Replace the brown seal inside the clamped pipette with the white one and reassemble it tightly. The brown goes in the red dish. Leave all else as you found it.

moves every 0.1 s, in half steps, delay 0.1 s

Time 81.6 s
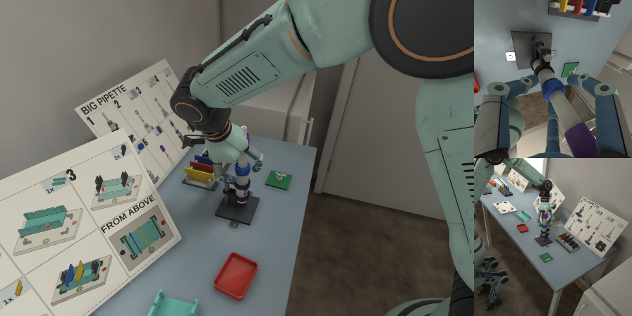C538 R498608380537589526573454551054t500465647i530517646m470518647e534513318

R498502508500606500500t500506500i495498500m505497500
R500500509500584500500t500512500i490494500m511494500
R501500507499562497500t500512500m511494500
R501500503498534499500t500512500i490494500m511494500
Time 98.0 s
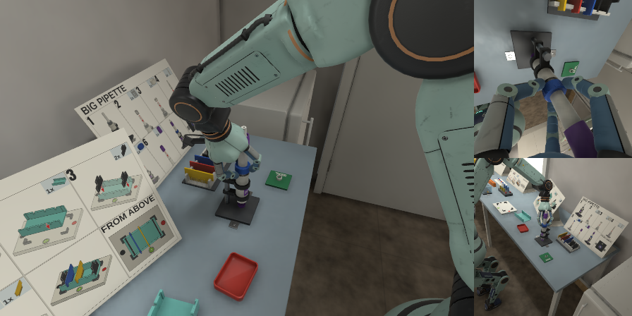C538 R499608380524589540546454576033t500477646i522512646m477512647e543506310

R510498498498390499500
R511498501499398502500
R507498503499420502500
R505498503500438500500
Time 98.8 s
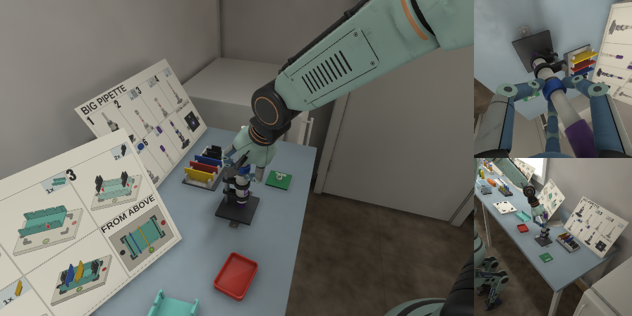C538 R500607380474589538450454574033t500477646i523512646m478512647e558498301

R503498503500450500500t500511495i483494493m518494493
R500500504500450500500t500513494i480492491m520493491
R500498504500440500500t500511495i482493492m518494492
R501498507500428500500t500513494i480492491m520493491
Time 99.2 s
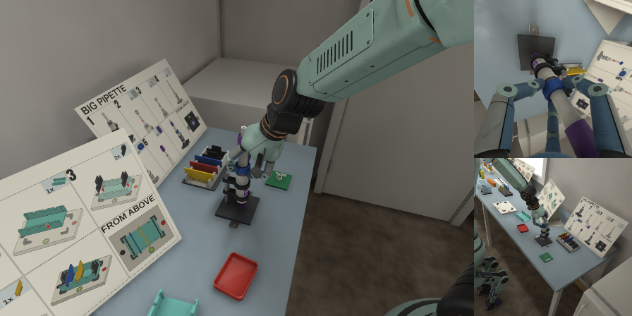C538 R501607380462589525426455549033t500477646i523512647m478512647e558499303

R500498509501418503500t500511496i483493493m518494493
R500498509502408501500t500512495i481493492m518494493
R499498511502394501500t500514494i479492490m520493491
R497498512500390500500t500516493i477491489m522492490
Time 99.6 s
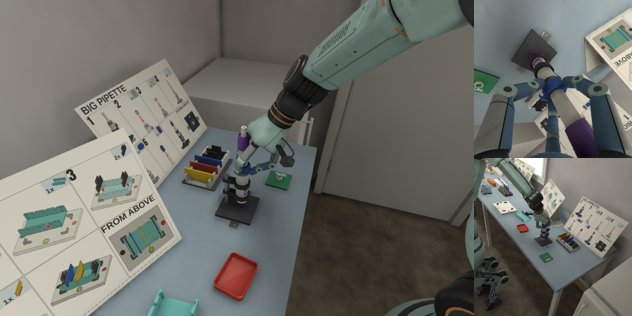C538 R501607381454589495412454490033t500476646i523512647m479512647e554503316

R495498511500390500500
R494498508502390501500
R492498507502388501500
R492498507501386498500
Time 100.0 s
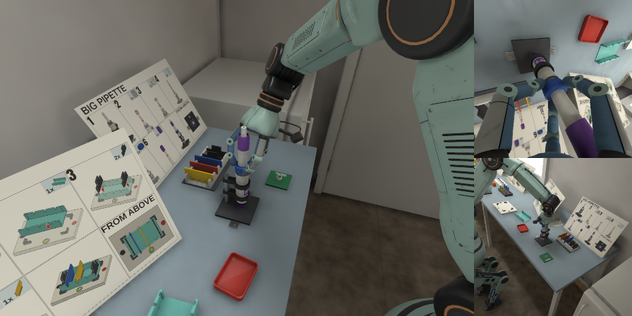C538 R500607382472589463448454428031t500480645i524513647m479512647e547513333

R491502505501388498500t500512495
R493504501501408498500
R496502500501432498500
R500502500501460498500t500509496m523492490
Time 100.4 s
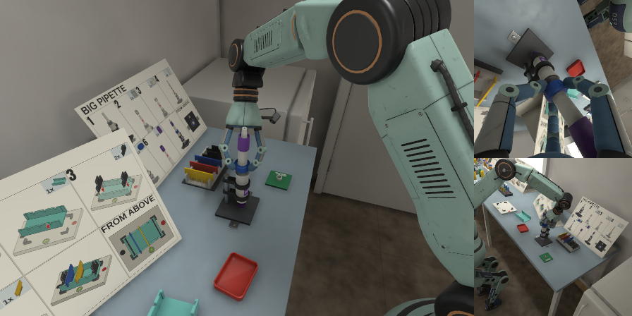C538 R499607382502589454505454411031t500481645i523514647m478513647e539522340

R500504500501484498500
hold
hold
R502504501501498498500t500505497i485494494m515495494
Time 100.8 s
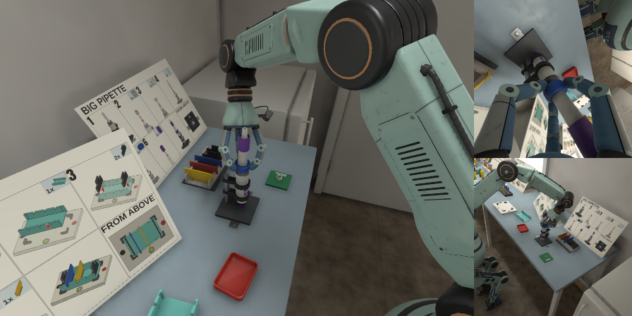C538 R499607382505589454512454412031t500481645i523514647m478513647e538523340

R502504501502496496500t500501499i497499499m503499499
R502504501501494498500t500498500i501501500m499501500
R502502501t500496500i503501500m497502500
R501492503503510499500t500491501i507503500m494503500
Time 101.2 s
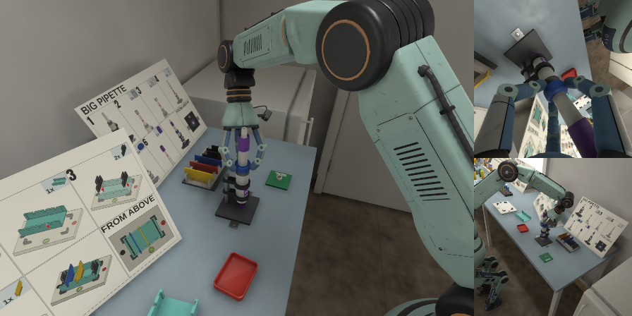C538 R499607382507589454514454413036t500479645i525515647m476514647e538523340

R502482505503526499500t500488501i507503499m494503499
R505478504507536499500t500491502i504502500m496502500
R505480503513544500500i500499500
R505482498519544498500i498499500
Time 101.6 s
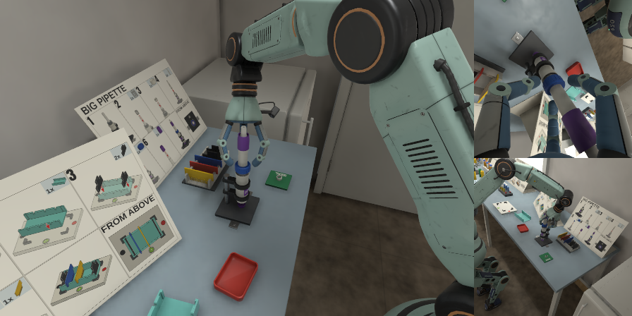C538 R500603383496591459491459409051t500467647i530518647m471517647e542518336

R504484495524544496500m501499500
R502486492526542492500
R501488489527542490500
R499492488526540488500
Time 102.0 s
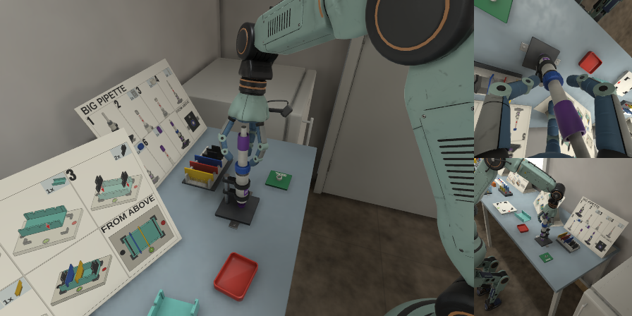C538 R500600382491597479460477411050t500467647i529517646m471516647e547509324

R496494489525538485500t500506500i496497500m505497500
R495498491523536484500
R494498493520530485500t500506500m505497500
R497498497513518491500t500501500i499500500m502499500
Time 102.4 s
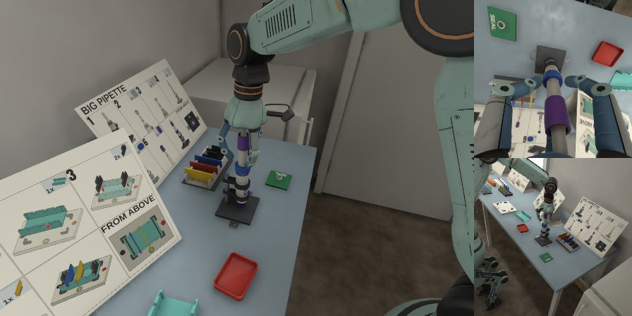C538 R500600381499600498436498423040t500473647i525514646m476514647e548505316

Rt500506498i494497498m507496497
Rt500501500i497499500m501499500
hold
Rt500498501m498501501
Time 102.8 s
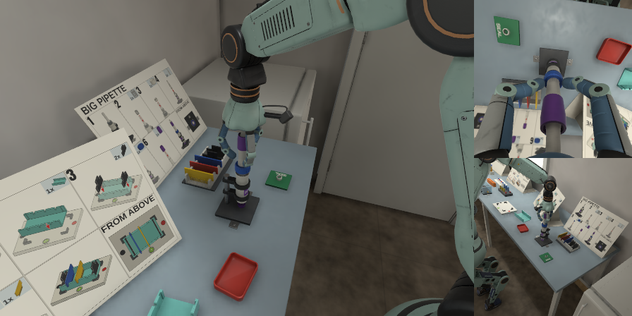C538 R500599381500600500434500425035t500475647i522513646m478512647e548505315

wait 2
R498502499498500499500t500504500i496497500m504498500
Rt500505500
Rt500506500m504498500
Rt500505500i496498500m504498500
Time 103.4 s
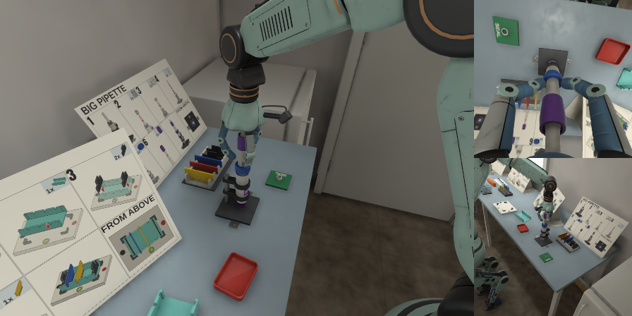C538 R499600381500600500434500425027t500479647i519511646m481511647e548505316

Rt500505500i496498500m504498500
R499500502t500506500i496498500m504498500
Rt500500499i496498500m505497500
Rt500499499i500500499m505497500
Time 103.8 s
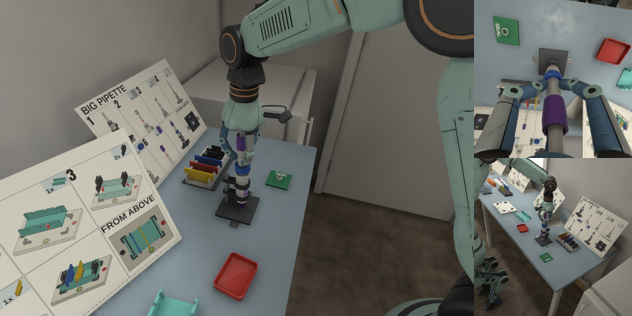C538 R499600381500600500434500425020t500483647i516510647m485509647e548505316

Rt500506498i495497498m504497498
Rt500513496i488493494m510494494
Rt500515494i485492492m512493492
Rt500513494i486491492
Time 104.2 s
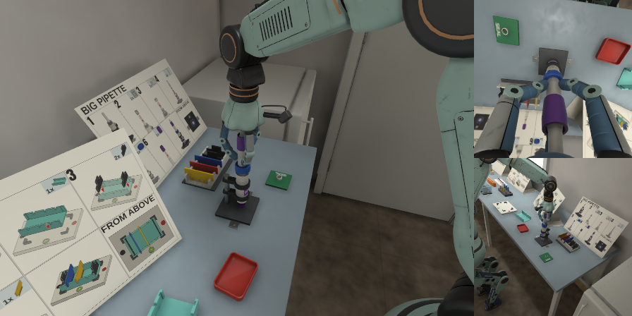C538 R499600381500600500434500425017t500484647i516510647m486508646e547505316

R498496499
R498492499500496500500m512493493
R501492498500488500500
R501494498500480500500
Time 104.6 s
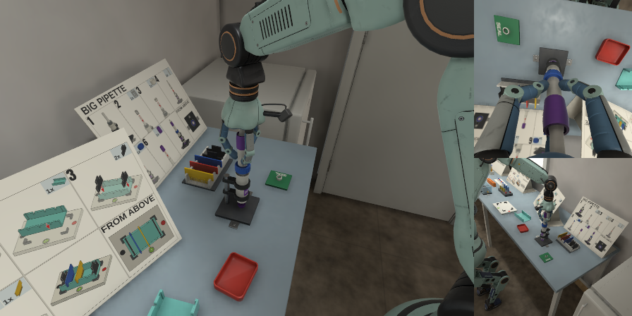C538 R499599381500600500437500422017t500484647i515510646m486508646e548505316

R500496500500472500500i486489492m513493492
R498496499500466500500t500514493i484488490m515492491
R498496499500464500500t500515492i482487489m517491490
R500496500500462500500t500516492i481487488m517491489
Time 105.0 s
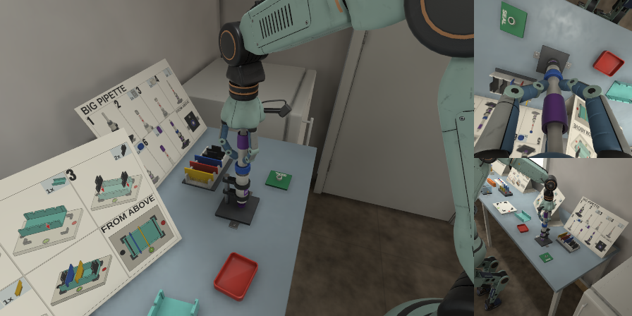C538 R499598381501600500455500411017t500484647i516510646m487508646e548505316

R501496498500466500500
R500498500500472500500
R500496500500480500500t500513494i484488491m514492492
R500496500500486500500t500511495i487490493m511493494
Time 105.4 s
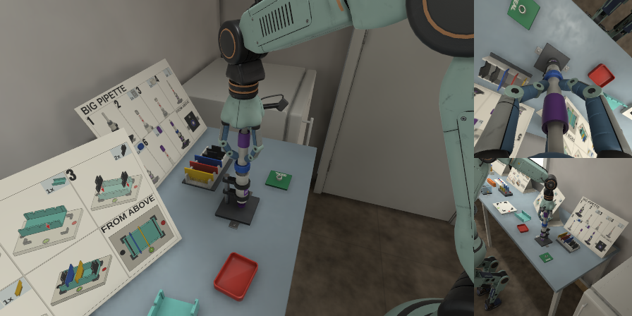C538 R499597381501600500478500402016t500484647i516509646m487508646e548505315

R500496500499492502500i486490492
hold
R500500500500500500500i486490492
R500500500
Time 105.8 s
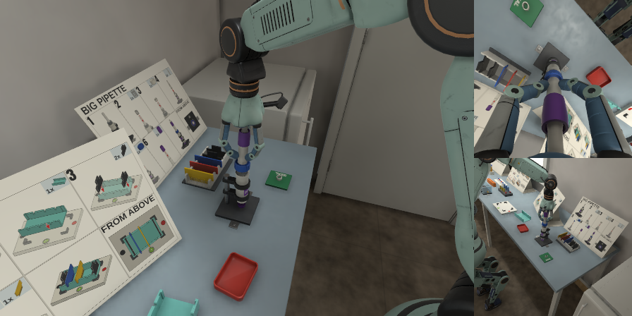C538 R499597381500600500482500402017t500484647i516509647m487508646e548505315

hold
hold
R500486500501500498500
R500470500500500496500
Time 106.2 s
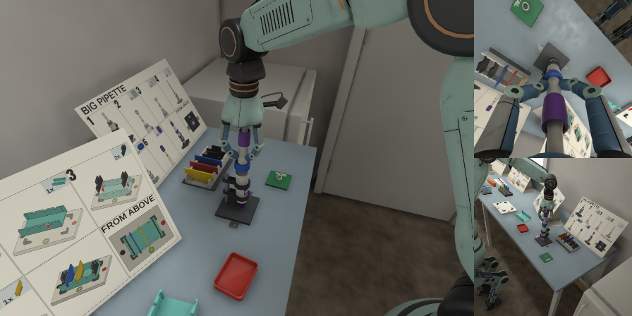C538 R499596381501600500482500402017t500484647i516509647m487508646e548505315

R500458500
R500454500499500497500
R498446499
R495444496t501513494i484488491m513493493
